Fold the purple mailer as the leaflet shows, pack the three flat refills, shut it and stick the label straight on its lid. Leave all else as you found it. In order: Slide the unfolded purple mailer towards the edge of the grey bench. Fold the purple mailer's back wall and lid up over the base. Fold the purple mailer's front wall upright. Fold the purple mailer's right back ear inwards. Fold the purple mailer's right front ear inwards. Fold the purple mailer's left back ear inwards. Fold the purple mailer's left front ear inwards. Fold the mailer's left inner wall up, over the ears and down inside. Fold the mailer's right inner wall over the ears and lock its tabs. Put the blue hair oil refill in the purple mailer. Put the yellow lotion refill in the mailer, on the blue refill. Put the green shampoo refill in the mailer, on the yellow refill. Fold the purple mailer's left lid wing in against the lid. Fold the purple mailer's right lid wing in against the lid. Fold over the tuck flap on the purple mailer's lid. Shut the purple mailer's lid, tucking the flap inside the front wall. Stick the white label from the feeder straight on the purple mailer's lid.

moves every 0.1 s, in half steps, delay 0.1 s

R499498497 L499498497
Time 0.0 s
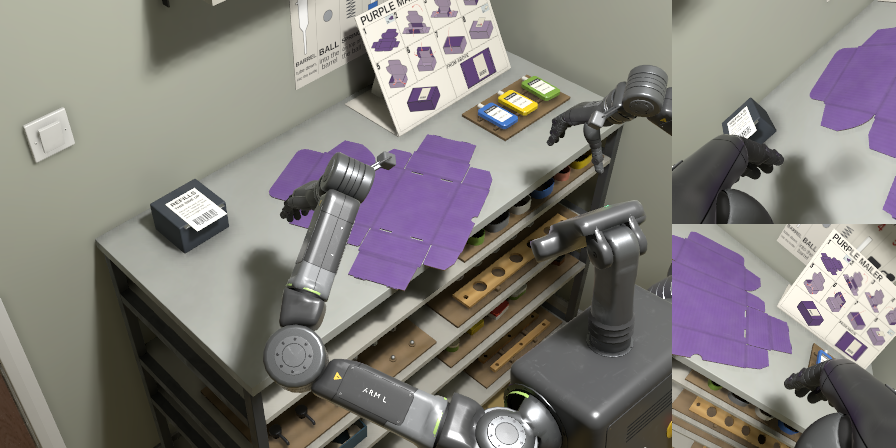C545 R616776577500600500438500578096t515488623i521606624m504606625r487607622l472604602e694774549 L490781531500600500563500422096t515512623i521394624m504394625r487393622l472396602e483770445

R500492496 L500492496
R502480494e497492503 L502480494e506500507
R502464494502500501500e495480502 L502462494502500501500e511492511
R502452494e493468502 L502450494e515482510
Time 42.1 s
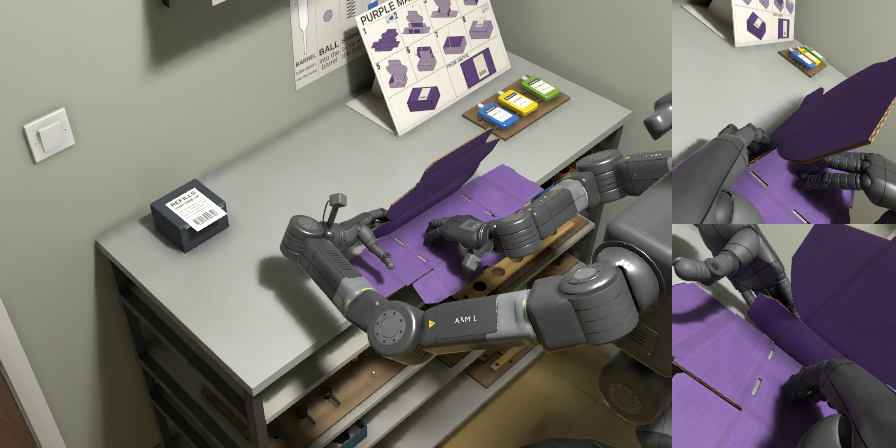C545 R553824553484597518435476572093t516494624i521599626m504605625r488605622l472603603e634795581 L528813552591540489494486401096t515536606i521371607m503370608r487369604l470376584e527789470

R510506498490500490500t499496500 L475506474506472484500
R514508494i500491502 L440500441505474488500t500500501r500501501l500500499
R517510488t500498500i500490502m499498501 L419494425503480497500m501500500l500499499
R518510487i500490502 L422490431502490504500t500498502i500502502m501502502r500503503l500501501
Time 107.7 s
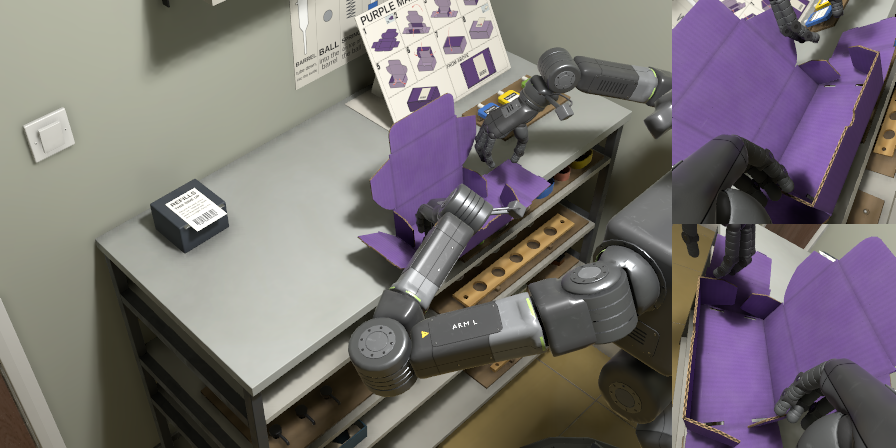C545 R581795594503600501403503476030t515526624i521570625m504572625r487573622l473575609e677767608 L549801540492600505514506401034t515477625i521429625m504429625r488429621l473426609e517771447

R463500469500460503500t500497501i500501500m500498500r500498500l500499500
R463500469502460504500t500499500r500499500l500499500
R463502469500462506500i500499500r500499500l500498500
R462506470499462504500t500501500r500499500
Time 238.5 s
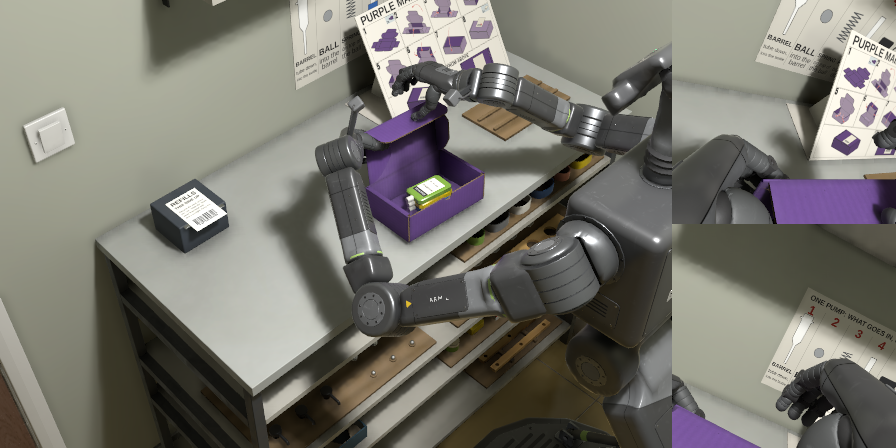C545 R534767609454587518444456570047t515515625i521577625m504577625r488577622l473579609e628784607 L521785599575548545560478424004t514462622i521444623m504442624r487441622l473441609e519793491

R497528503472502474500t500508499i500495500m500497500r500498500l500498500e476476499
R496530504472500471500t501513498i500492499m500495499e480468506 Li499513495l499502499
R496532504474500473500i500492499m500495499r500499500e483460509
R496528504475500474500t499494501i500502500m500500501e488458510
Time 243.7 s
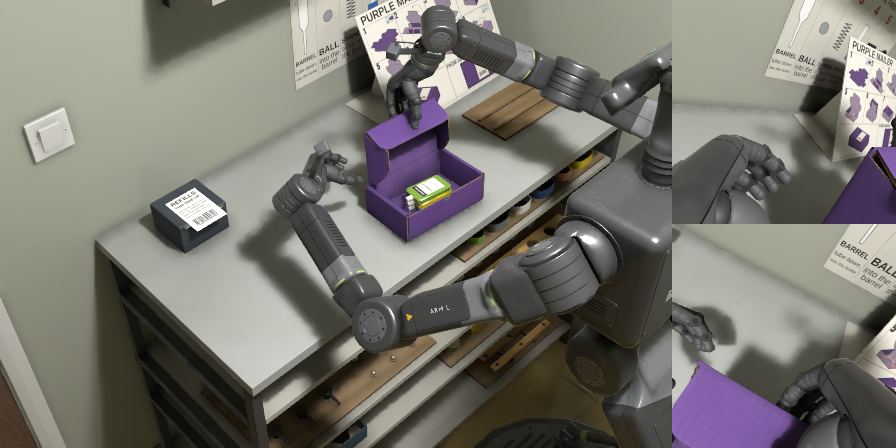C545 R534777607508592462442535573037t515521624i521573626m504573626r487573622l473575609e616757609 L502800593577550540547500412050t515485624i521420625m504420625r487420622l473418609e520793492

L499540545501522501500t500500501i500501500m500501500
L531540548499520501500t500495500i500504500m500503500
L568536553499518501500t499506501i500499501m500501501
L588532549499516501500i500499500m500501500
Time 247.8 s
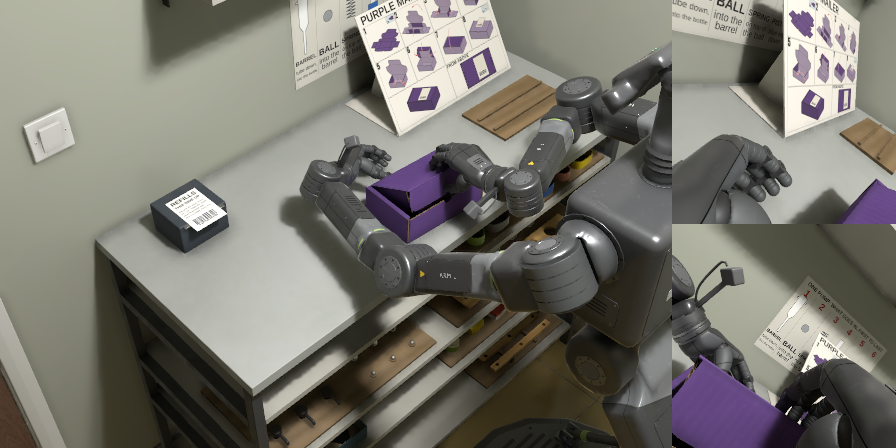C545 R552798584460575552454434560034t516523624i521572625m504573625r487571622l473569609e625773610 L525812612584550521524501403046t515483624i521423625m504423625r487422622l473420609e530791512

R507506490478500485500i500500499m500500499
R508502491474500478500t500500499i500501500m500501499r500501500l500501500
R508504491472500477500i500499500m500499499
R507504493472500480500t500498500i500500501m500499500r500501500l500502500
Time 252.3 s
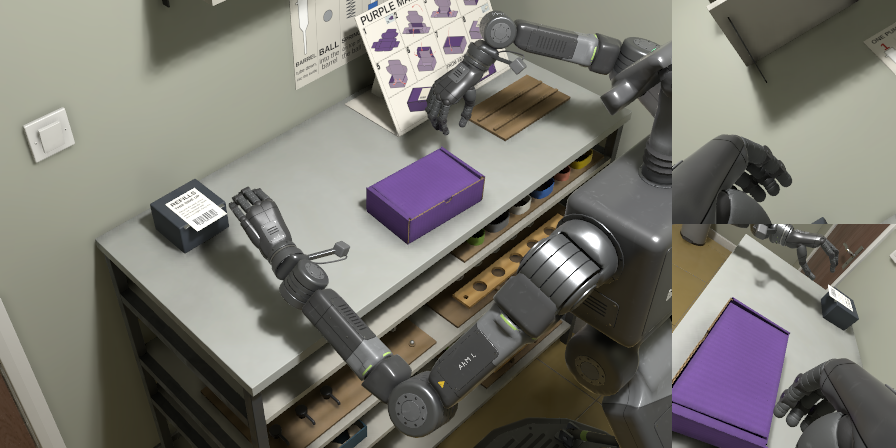C545 R560789619500600500412500453030t515524625i521569625m504569625r487570622l473572609e655757624 L454792553448540575525592469046t515483624i521423625m504423625r487422622l473420609e538815458

L476502464512472519500
L485500478508482512500
L495500490503492506500
hold
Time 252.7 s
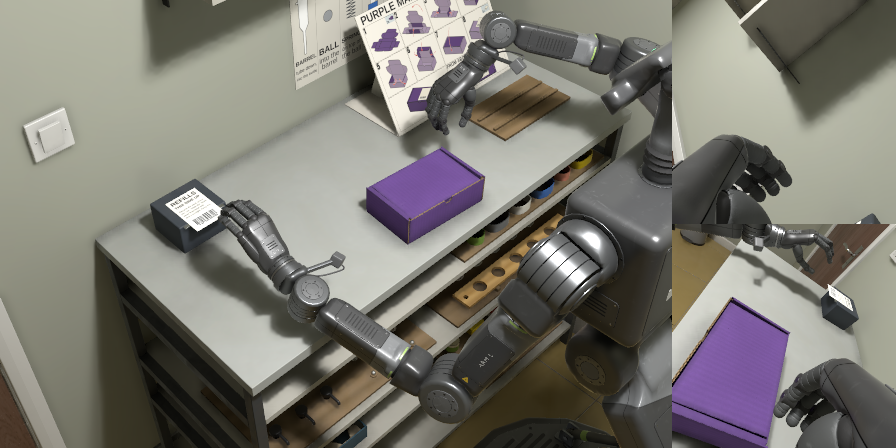C545 R560789619500600500412500453030t515524625i521569625m504569625r487570622l473572609e655757624 L450792548435531570521595477046t515483624i521423625m504423625r487422622l473420609e549822470

hold
hold
hold
hold
L503496500
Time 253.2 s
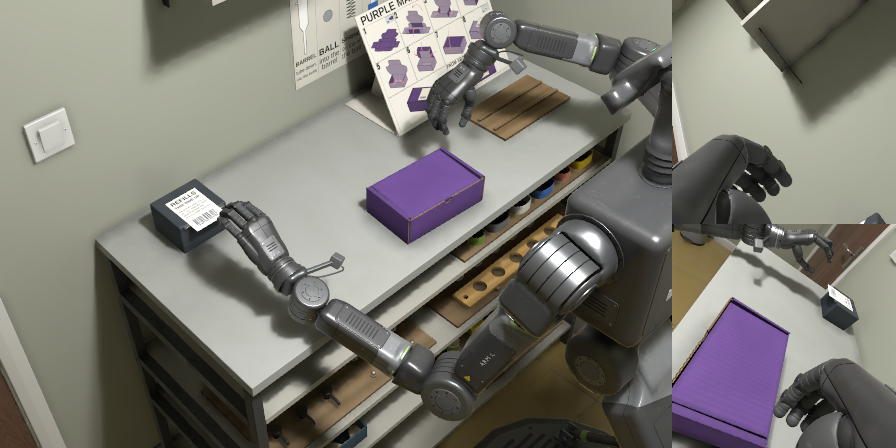C545 R560789619500600500412500453030t515524625i521569625m504569625r487570622l473572609e655757624 L450793548435531570521595477046t515483624i521423625m504423625r487422622l473420609e549822471

L503496500
hold
hold
L500468500
L500440500e436464419
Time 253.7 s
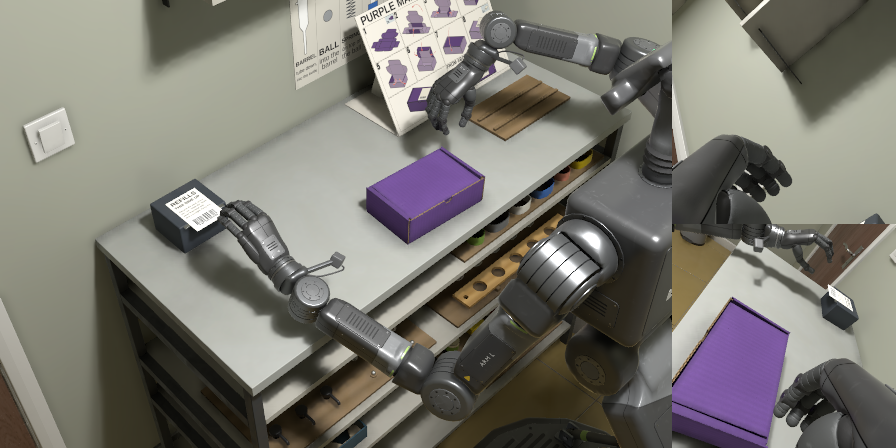C545 R560789619500600500412500453030t515524625i521569625m504569625r487570622l473572609e655757625 L450791548435531570521595477046t515483624i521423625m504423625r487422622l473420609e547821469

L503428500e401430375
L504442498e396404374
L503454497e420410412
L503470497e459448459
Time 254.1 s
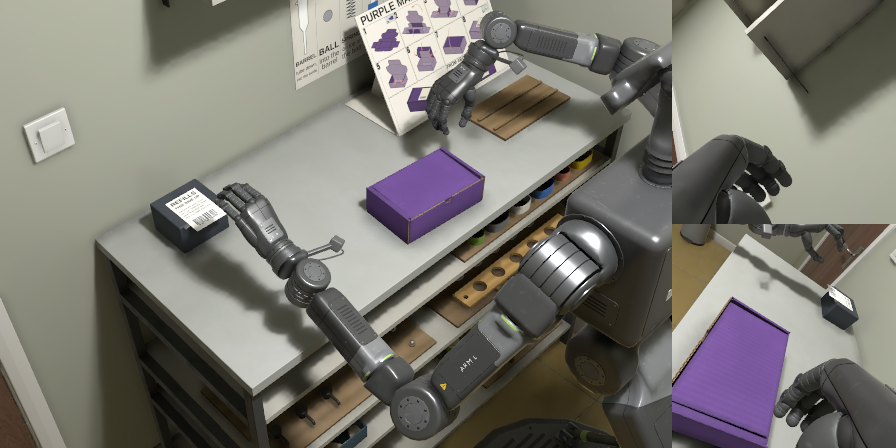C545 R560789619500600500412500453030t515524625i521569625m504569625r487570622l473572609e655757625 L450780548435531569521595477046t515483624i521423625m504423625r487422622l473420609e529805446

hold
hold
hold
hold
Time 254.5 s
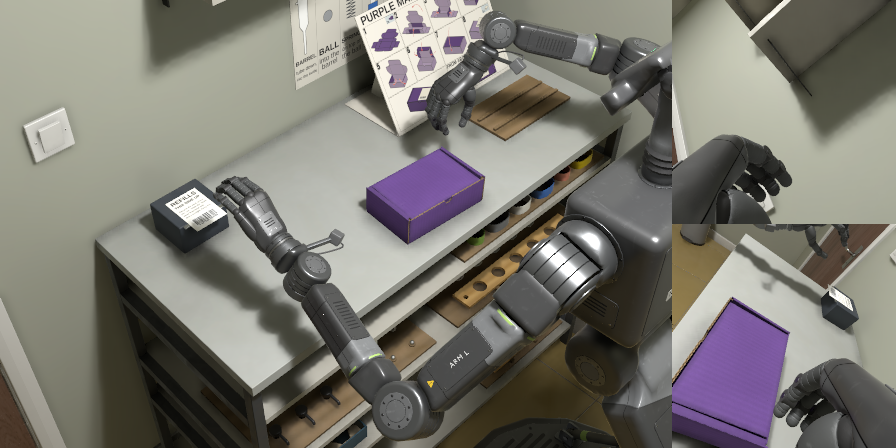C545 R560789619500600500412500453030t515524625i521569625m504569625r487570622l473572609e655757625 L450777548435531570521595478046t515483624i521423625m504423625r487422622l473420609e527803445

hold
hold
L503494503
L506492511e489488500
L512488519500504500500e480476498
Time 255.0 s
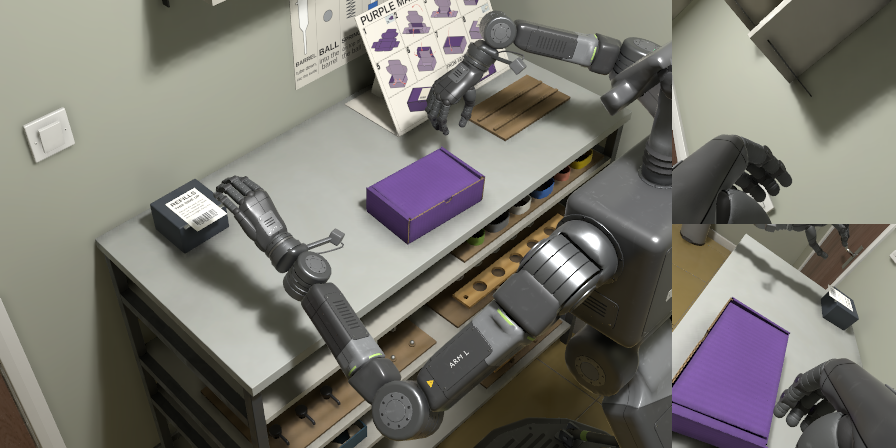C545 R560789619500600500412500453030t515524625i521569625m504569625r487570622l473572609e655757625 L450777550435531570521595477046t515483624i521423625m504423625r487422622l473420609e526802445

L515486525e472466495
L515486528501506501500e466456493
L514490524e464448491
L510492515500504500500e464440486
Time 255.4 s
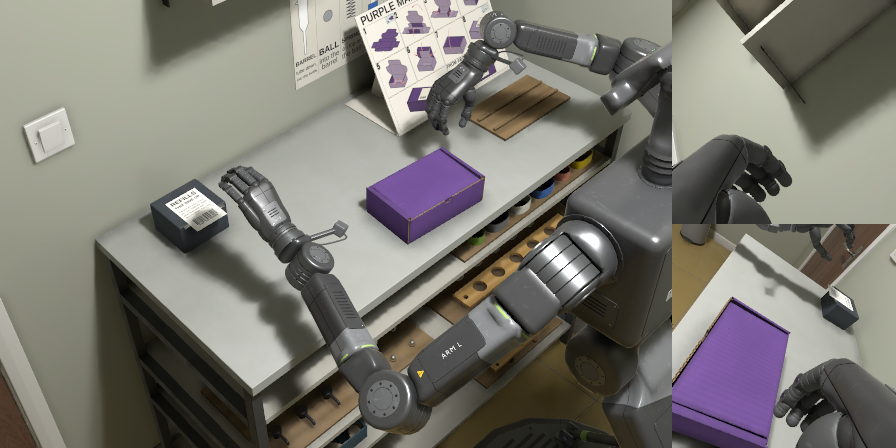C545 R560789619500600500412500453030t515524625i521569625m504569625r487570622l473572609e655757625 L453775555437530572520595477046t515483624i521423625m504423625r487422622l473420609e520794444

L506498503e467438483
L500502492497500500500e472438480
L494504480499496499500e478442480
L489506474500496500500e484448479
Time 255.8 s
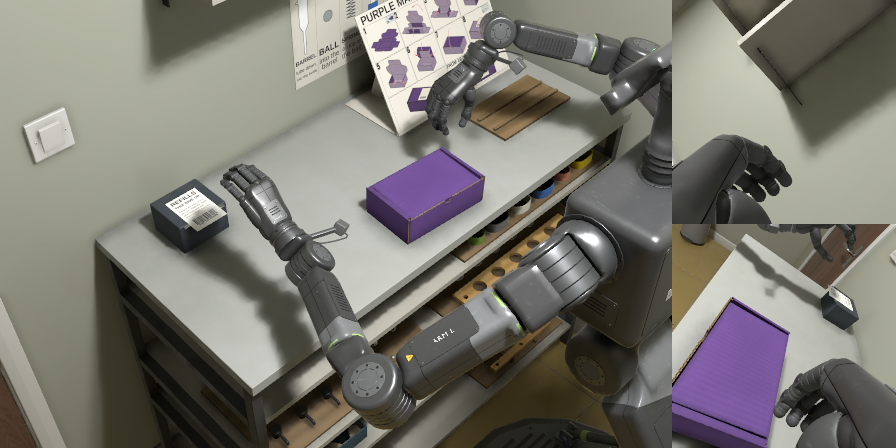C545 R560789619500600500412500453030t515524625i521569625m504569625r487570622l473572609e655757625 L452776553437531571520595477046t515483624i521423625m504423625r487422622l473420609e514781440

L489508471500496500500e488456481
L491504475500496500500e492466485
L495502482e495478490
R503498500 L500498492500498500500
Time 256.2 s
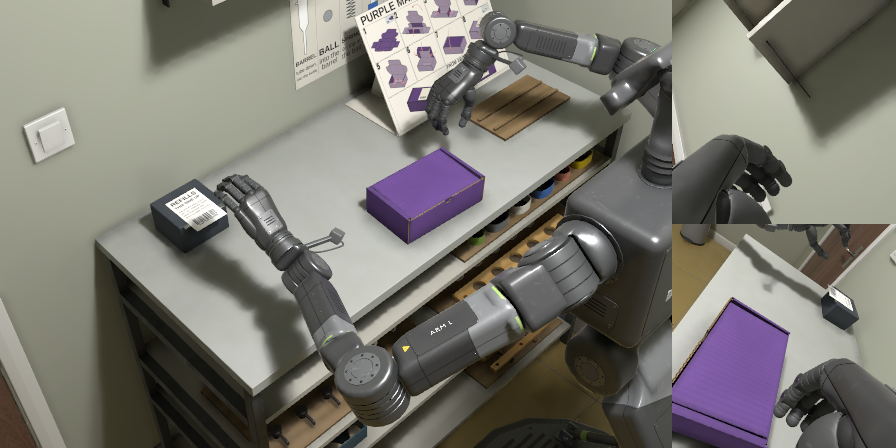C545 R560789619500600500412500453030t515524625i521569625m504569625r487570622l473572609e655757625 L450777548435531570521595478046t515483624i521423625m504423625r487422622l473420609e512774436

L501496496
hold
L503498500
hold
L501506501r500503500l500503500
L496534507t500495500i500502500m500501500
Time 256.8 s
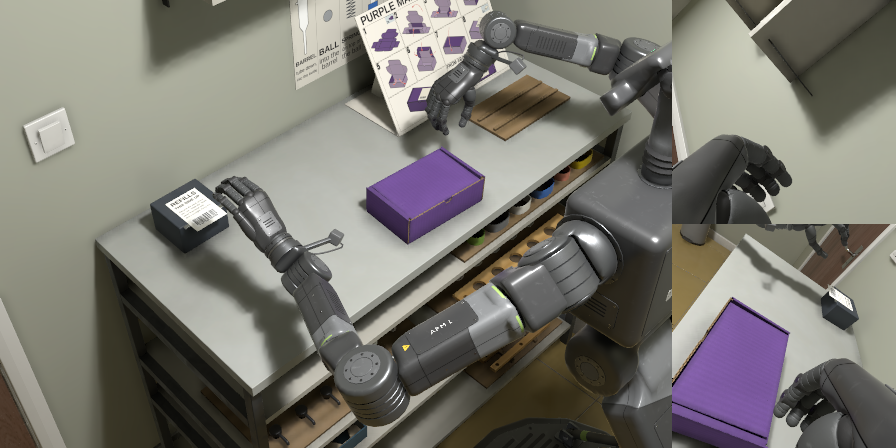C545 R560789619500600500412500453030t515524625i521569625m504569625r487570622l473572609e655757625 L450777548435531570521595478046t515483624i521423625m504423625r487422622l473420609e512774436

L489560512t500497500i500503500m500503500r500503500
L486574515i500501500m500501500r500503500l500503500
L486572515500498500500t500501500r500501500l499500500
L486572515t500497500i500505500m500505500r500503500l500504500
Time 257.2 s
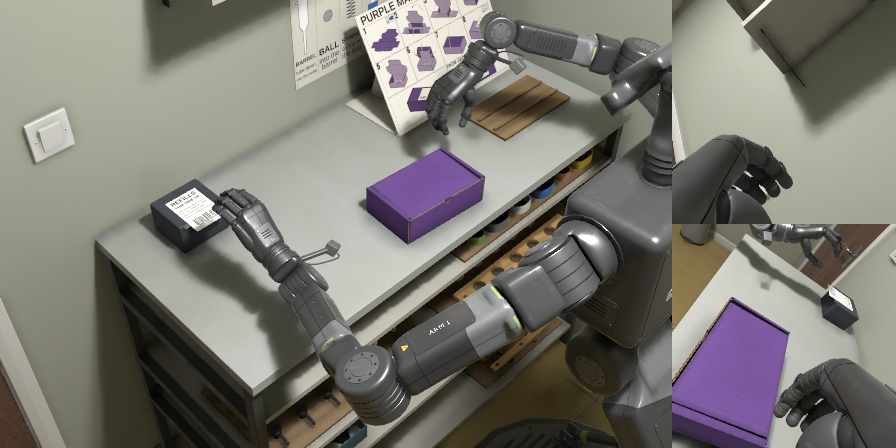C545 R560789619500600500412500453030t515524625i521569625m504569625r487570622l473572609e655757625 L447792551435531569521595478041t515480624i521424625m504424625r487426622l473424609e513781442

L484568518i500503500m500501500r500504500l500504500
L478554523t499500500i500501500r500501500l500501500
L473536529t499496500i500504500m500504500r500504500l500504500
L469518534i500505500m500505500
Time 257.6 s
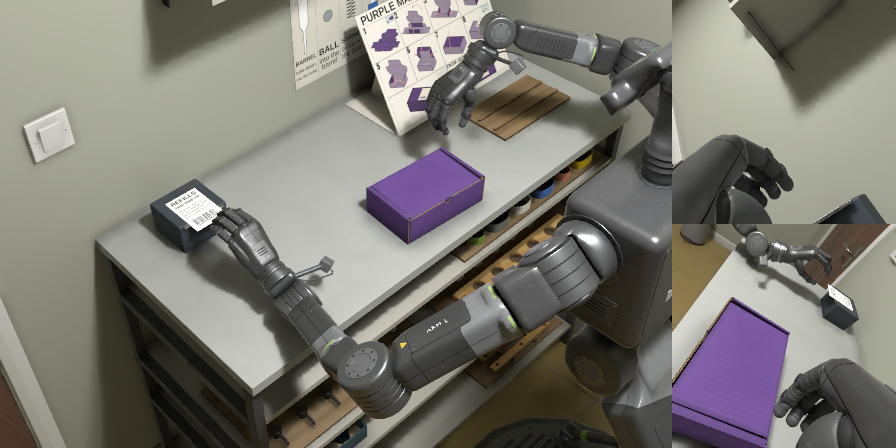C545 R560789619500600500412500453030t515524625i521569625m504569625r487570622l473572609e655757625 L442804555435531569521595478036t515478624i521428625m504427625r487429622l473427609e513788452

L467508538t500496500i500505500m500505500r500505500l500505500
L466500539i500501500
L469500534t501496499i500502499e492494558
L482498519t500498500i500502500m500503500
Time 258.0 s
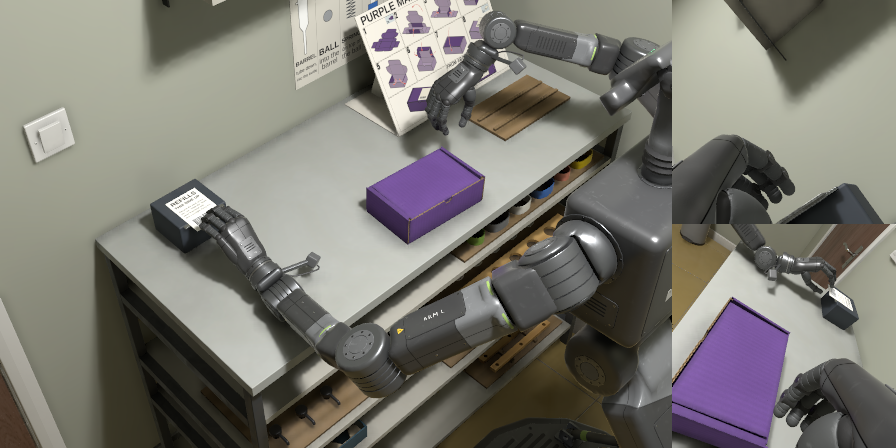C545 R560789619500600500412500453030t515524625i521569625m504569625r487570622l473572609e655757625 L435805562435531569521595478028t515474624i521432625m504432625r487434622l473431609e512788464

Lt500497500i500502500m500501500
Lt500502500i500499500
Lt500497500i500503500m500504500r500503500l500503500
Lt500496500i500502500m500501500
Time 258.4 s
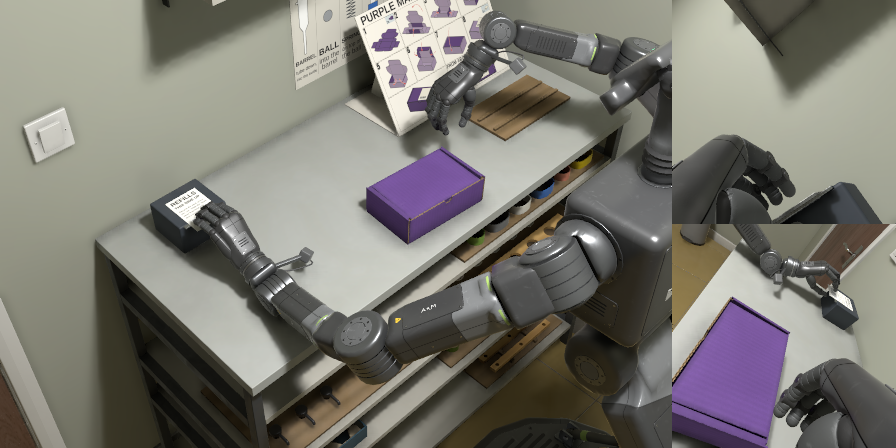C545 R560789619500600500412500453030t515524625i521569625m504569625r487570622l473572609e655757625 L434805564435531569521595478024t515473624i521434625m504433625r487434622l473432609e512788465

Lt500501500i500499500r500501500l500501500
Lt500501500i500499500m500501500r500501500l500501500
Lt500495499i500503500m500503500
Lt500498500i500503500m500502500
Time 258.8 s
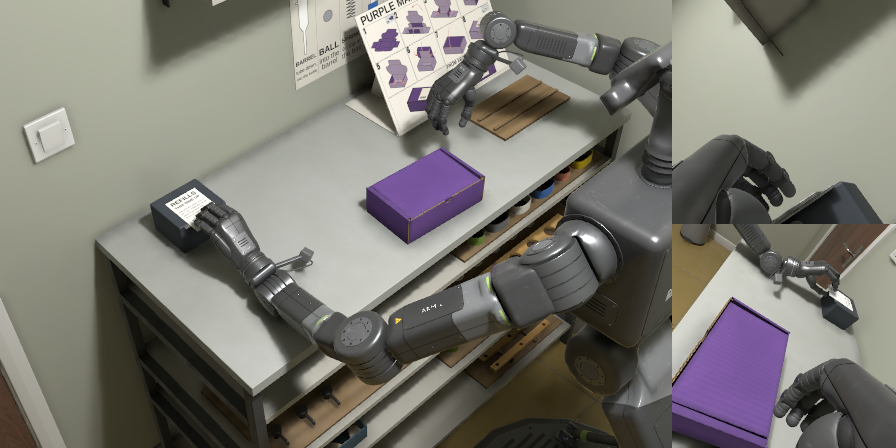C545 R560789619500600500412500453030t515524625i521569625m504569625r487570622l473572609e655757625 L434805564435531569522595478020t515470624i521435625m504436625r487437622l473435609e512788465

Lt500497500i500501500
Lt500502501r500499500
Lt500499500i500501500m500501500r500502500l500503500
Lt500501500i500500501m500501500r500501500l500501500
Lt500499500i501500500m501500500r500502500l500502500
Lt500493499i500503499m500501500
Lt500498500i500503499m500502500
